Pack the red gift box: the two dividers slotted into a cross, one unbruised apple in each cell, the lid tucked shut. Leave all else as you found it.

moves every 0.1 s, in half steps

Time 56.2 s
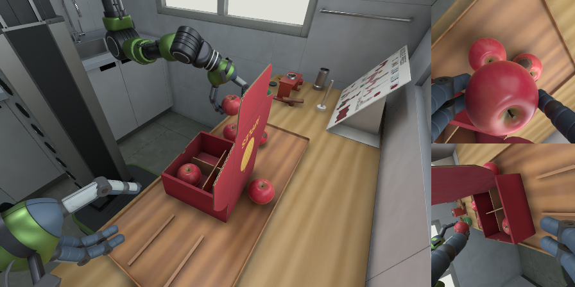C543 R462578292558559556458581459079t500451646i512547647m488547646e378552328 L514591399533594496593468515063t500540645i512460647m488460647e416560455

L485474383503486502500
L490492378502486501500
L496506380502486501500
L502522381502488501500
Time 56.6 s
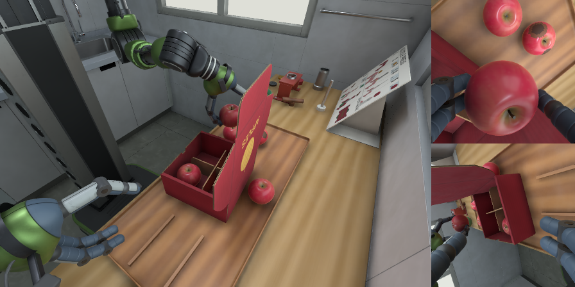C543 R462578292558559556458581459079t500451646i512547647m488547646e378552328 L513589377533594501592468523063t500540645i512460647m488460647e426557440

L506534386502488501500
L511552402502490501500
L515562423
L512550456
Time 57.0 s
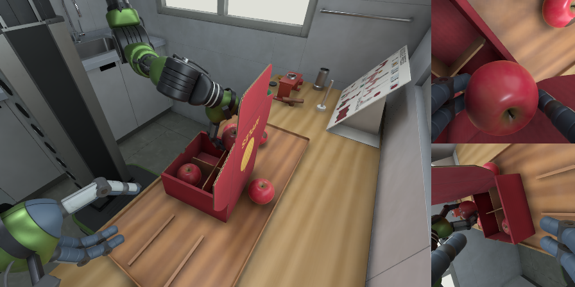C543 R462578292558559556458581459079t500451646i512547647m488547646e378552328 L515597359532595505590468528063t500540645i512460647m488460647e433551425

hold
hold
hold
hold
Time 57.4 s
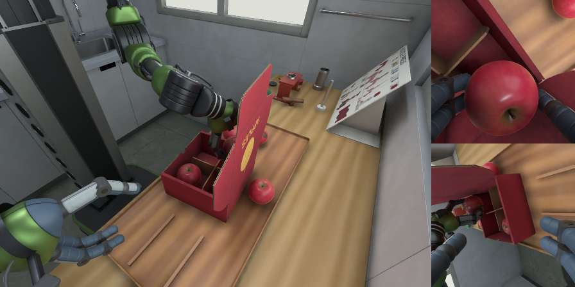C543 R462578292558559556458581459079t500451646i512547647m488547646e378552328 L515601357532595504590468528063t500540645i512460647m488460647e435550422

hold
hold
L508524502
L515550502502500501500
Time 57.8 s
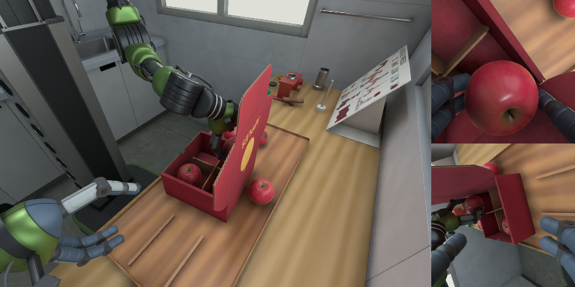C543 R462578292558559556458581459079t500451646i512547647m488547646e378552328 L516603356532595504590468528063t500540645i512460647m488460647e435549422

L515566502
L509562501
L502542501
L496522502
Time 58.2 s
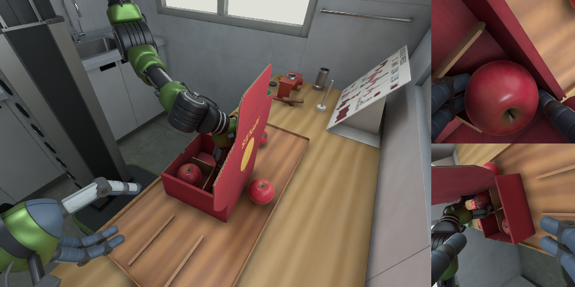C543 R462578292558559556458581459079t500451646i512547647m488547646e378552328 L518613356532595505591468528063t500540645i512460647m488460647e437547419

L487506499
L478508499
L488520497
L501538503
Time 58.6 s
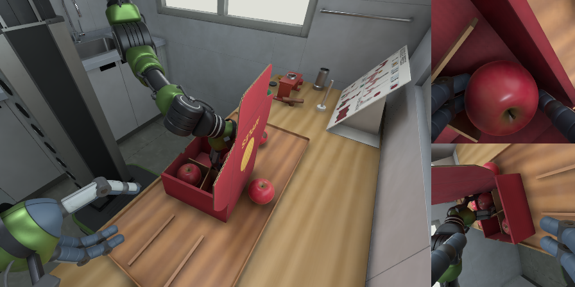C543 R462578292558559556458581459079t500451646i512547647m488547646e378552328 L516616356532595505591468528063t500540645i512460647m488460647e436548419

L513544505
L513538505t500488499i500511499m500510499
Lt500496500i500504500m500504500
L501508503t500501500i500499500m500499500
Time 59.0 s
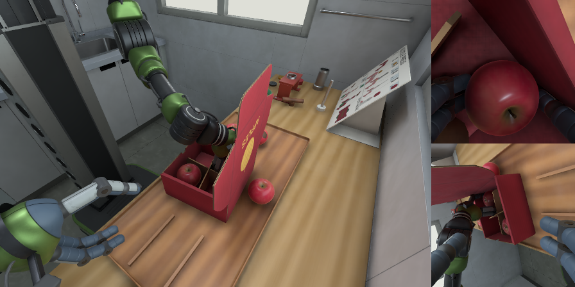C543 R462578292558559556458581459079t500451646i512547647m488547646e378552328 L518622356531595505591468528064t500541645i512459647m488459647e439546417

Lt500502500i500498500m500498500
Li500498500m500498500
hold
Li500499500
hold
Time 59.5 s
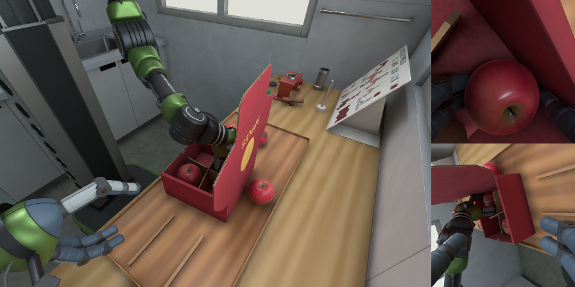C543 R462578292558559556458581459079t500451646i512547647m488547646e378552328 L518622356532595505591468528068t500542645i512457647m488457647e439545417

Lt500501500
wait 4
L501498503
hold
Lt500501499
hold
hold
L501464503
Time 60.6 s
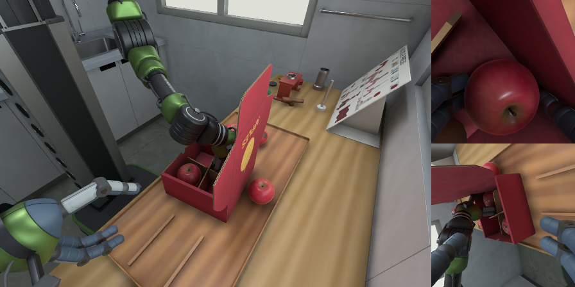C543 R462578292558559556458581459079t500451646i512547647m488547646e378552328 L518622356532595505591468528068t500542644i512457647m488457647e439545417

L498432503t500501500
L492402502
L483394506501502498500t500506501i500497500m500497500
L480394530501508498500m500496500
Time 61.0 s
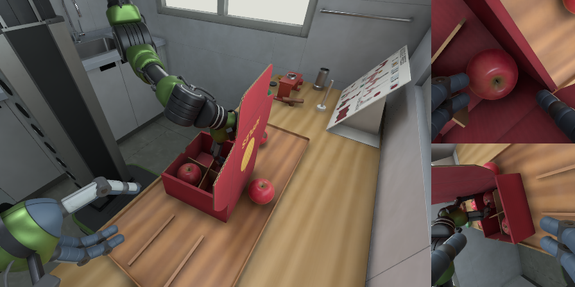C543 R462578292558559556458581459079t500451646i512547647m488547646e378552328 L516606356532595505591468527073t500545645i512455647m488456647e436548421

L481400561501518498500
L487416594503528499500
L491434615503534499500
L493468630504538498500
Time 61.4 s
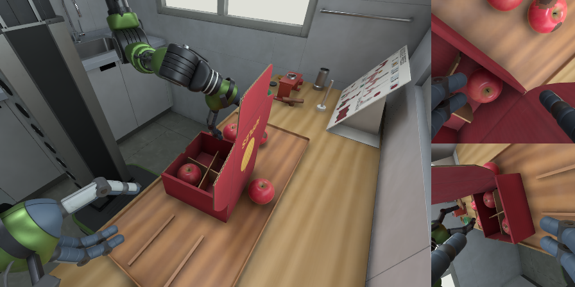C543 R462578292558559556458581459079t500451646i512547647m488547646e378552328 L514592371533594500594467512078t500548645i512454647m488453647e429555435

L493500635504538498500
L492536629504538498500
L492560621504536498500
L492582609504532498500
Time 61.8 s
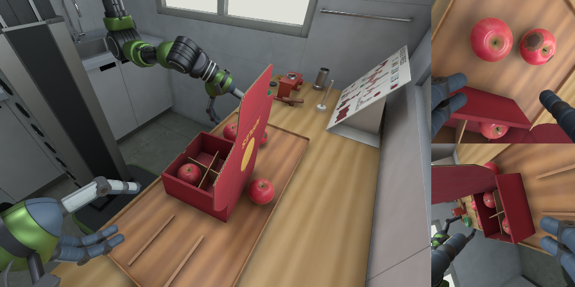C543 R462578292558559556458581459079t500451646i512547647m488547646e378552328 L513598393533594495594466489078t500548645i512454647m488453647e416560454

L494588594502528497500
L496566562501518498500
L498534531
L499508509
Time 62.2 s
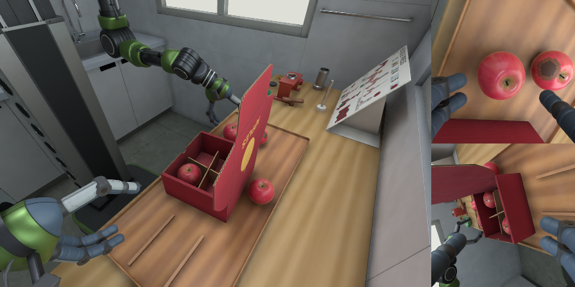C543 R462578292558559556458581459079t500451646i512547647m488547646e378552328 L513608403534594492592465480078t500548645i512453647m488453647e407560462

hold
hold
hold
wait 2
L496500502
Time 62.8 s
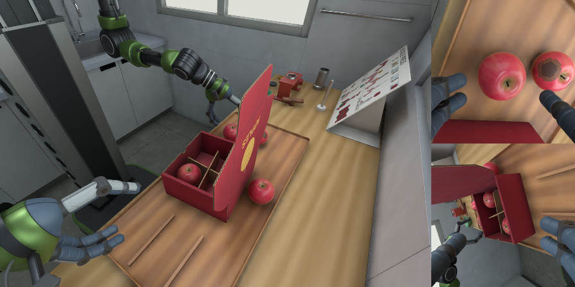C543 R462578292558559556458581459079t500451646i512547647m488547646e378552328 L512609403533594492592466480078t500548645i512453647m488453647e407560462

hold
hold
hold
L510524499
L519550495500502500500
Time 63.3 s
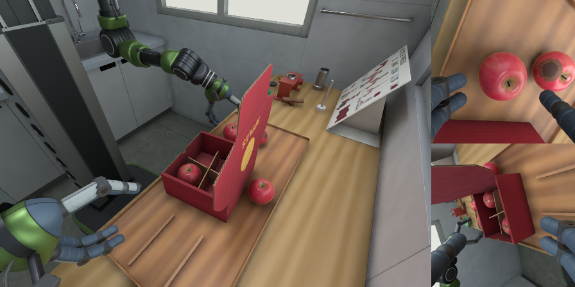C543 R462578292558559556458581459079t500451646i512547647m488547646e378552328 L512609403534594492592466480078t500548645i512453647m488453647e407560462

L522560494
L517552494
L514542496
L512536500
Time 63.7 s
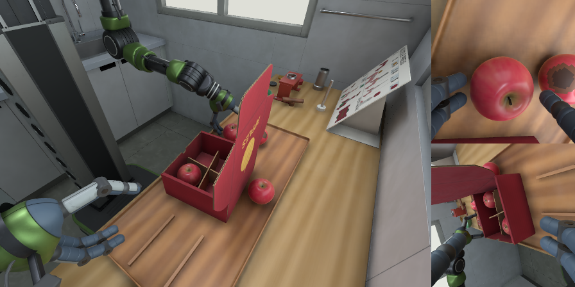C543 R462578292558559556458581459079t500451646i512547647m488547646e378552328 L516619402533594492592466479078t500548645i512453647m488453647e411560459

L507524500
hold
hold
Lt500495500i500504500m500504500
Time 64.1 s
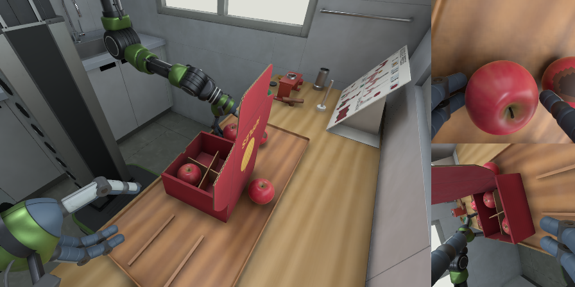C543 R462578292558559556458581459079t500451646i512547647m488547646e378552328 L517623402533594492591466479078t500548645i512454647m488453647e412560458

Lt500494500m500505500
Li500505500
Lt500495500i500505500m500505500
Lt500495500i500505500m500505500
Lt500499500i500505500m500505500
Lt500496500i500503500m500502500
Lt500490499i500507499m500507499
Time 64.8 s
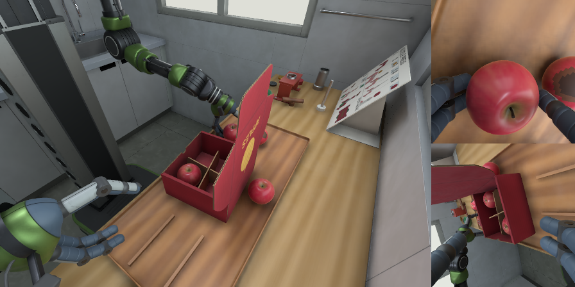C543 R462578292558559556458581459079t500451646i512547647m488547646e378552328 L517623402533594492591466479065t500541645i512460647m488459647e412560458

Lt500483498i500511499m500511499
Li500512498m500512498
L498494503t500483497i500513498m500513498
L488468505i500514498m500514498
L479438504500498500500
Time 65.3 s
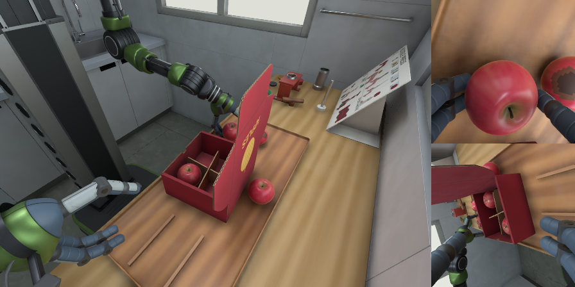C543 R462578292558559556458581459079t500451646i512547647m488547646e378552328 L516620402533594492592466479062t500539645i512460647m488460646e412560459

L472412496502496501500
L469400482505490503500
L468396463508482507500
L468394447509476508500
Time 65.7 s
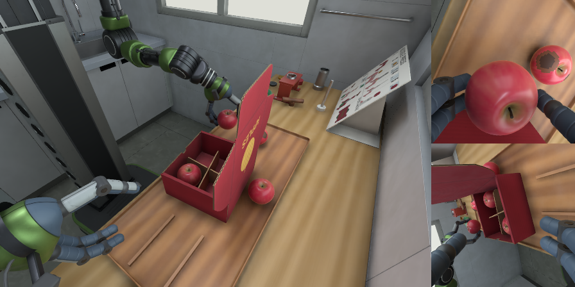C543 R462578293558559556458581459079t500451646i512547647m488547646e378552328 L512606399532595496593468483062t500539645i512460647m488460646e410560460

L468400433510470511500
L464410423512466512500
L460430417514462513500
L458456413514460513500
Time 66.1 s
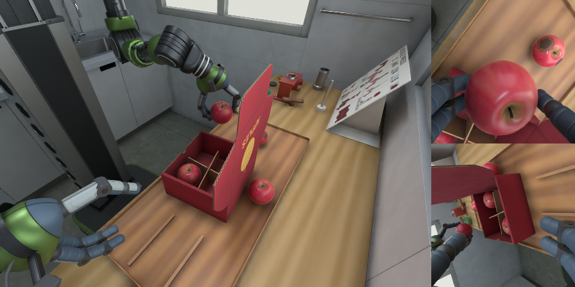C543 R462578292558559556458581459079t500451646i512547647m488547646e378552328 L505589385525596510597475502062t500539645i512460647m488460646e420559448

L457488410514458513500
L458520413514460513500
L463554425512466512500
L470574443508474509500
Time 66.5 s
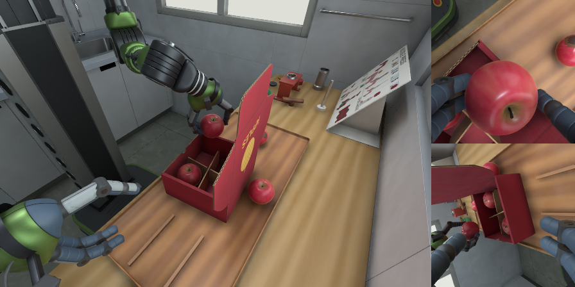C543 R462578292558559556458581459079t500451646i512547647m488547646e378552328 L498594371514597522596481522062t500539645i512460647m488460646e428554431

L481558468506484506500
L491530488
hold
hold
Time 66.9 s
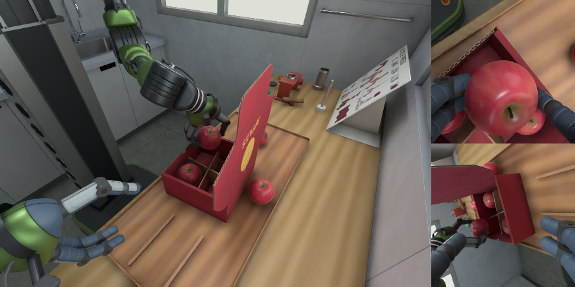C543 R462578292558559556458581459079t500451646i512547647m488547646e378552328 L496600368511596525595482527062t500539645i512460647m488460646e430552425

hold
L496506502507492511500
L494516503516484521500
L492520502522478529500
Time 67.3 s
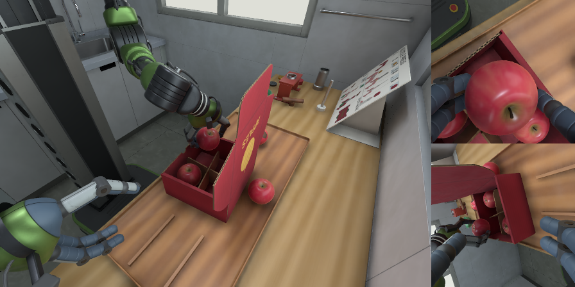C543 R462578292558559556458581459079t500451646i512547647m488547646e378552328 L495602368503595530594487531062t500539645i512460647m488460646e432550422

L492522502524478530500
L491522504524478530500
L491524504522478529500
L493530505516484521500
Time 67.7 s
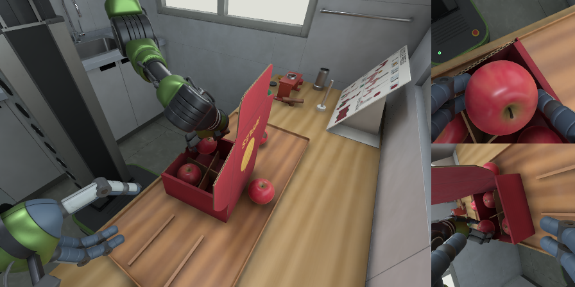C543 R462578292558559556458581459079t500451646i512547647m488547646e378552328 L493607368481588543590499543062t500539645i512460647m488460646e441541411

L495538504
L497548505
L498548503
L500536504
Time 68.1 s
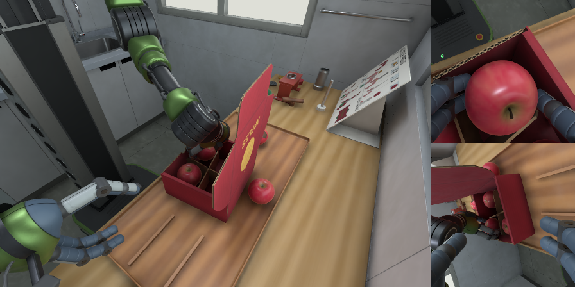C543 R462578292558559556458581459079t500451646i512547647m488547646e378552328 L493615369478587544590500544062t500539645i512460647m488460647e445536405

L501520503498502499500
L505510499492508493500
L509508496488514484500
L512508491483518478500
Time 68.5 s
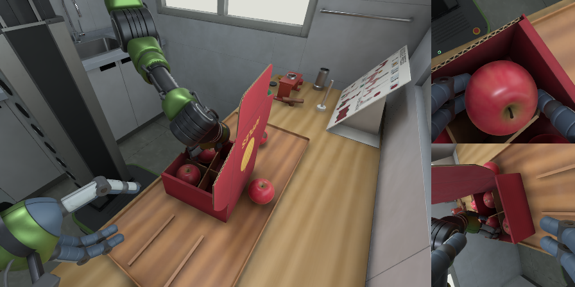C543 R462578293558559556458581459079t500451646i512547647m488547646e378552328 L494616368483590541592499540062t500539645i512460647m488460646e444537407

L512502491484518477500
L508496493487514483500
L503498499
L496508507
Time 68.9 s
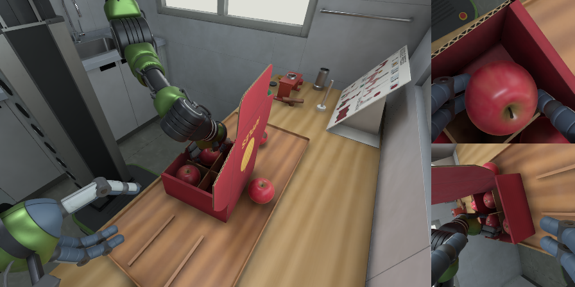C543 R462578292558559556458581459079t500451646i512547647m488547646e378552328 L496617366495594535594493533062t500539645i512460647m488460646e439543413

L493520512
L491524516
L493520512t500488498i500510499m500510499
L495510509t500496500i500504500m500503500
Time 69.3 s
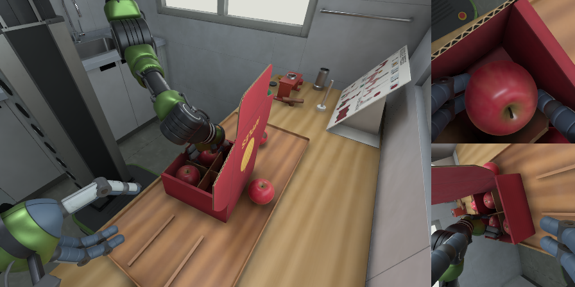C543 R462578292558559556458581459079t500451646i512547647m488547646e378552328 L495621368495594535594493533063t500539645i512460647m488460646e438544414

Lt500501500i500499500m500499500
Lt500502500i500498500m500498500
Lt500502500i500498500m500498500
hold
Lt500502500
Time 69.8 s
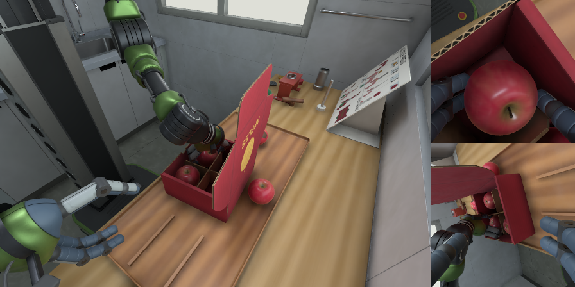C543 R462578292558559556458581459079t500451646i512547647m488547646e378552328 L495621368495594535594493533066t500541645i512457647m488457647e438544414

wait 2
Lt500503500
L501494503
L501466503
L501434503t500508500i500495500m500496500
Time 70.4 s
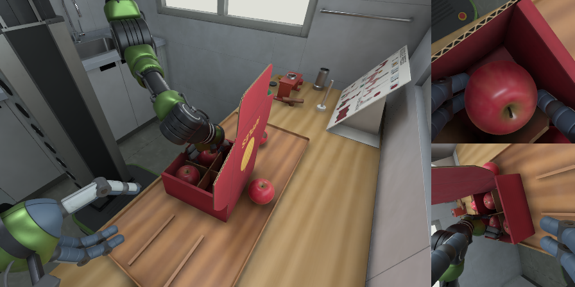C543 R462578292558559556458581459079t500451646i512547647m488547646e378552328 L495620368495593535594493533068t500542645i512457647m488457647e438545414

L501406498500498500500t500510500i500494499m500494499
L501400498497494501500t500510500i500496500m500496500
L500408512492484502500t500508500m500499500
L498426531484474504500
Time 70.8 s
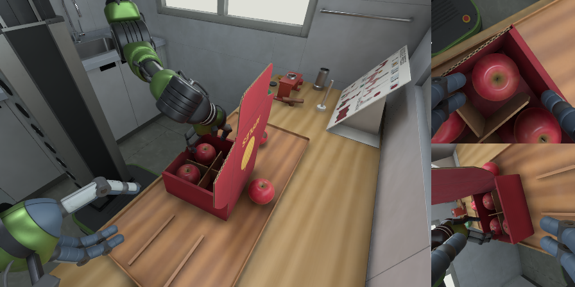C543 R462578292558559556458581459079t500451646i512547647m488547646e378552328 L495604368493594533593494536082t500551645i512452647m488452646e437546417

L496444551478466506500t500499500
L496454562475464506500t500496500i500501500
L493468568475462506500t500495500
L493480568474462508500
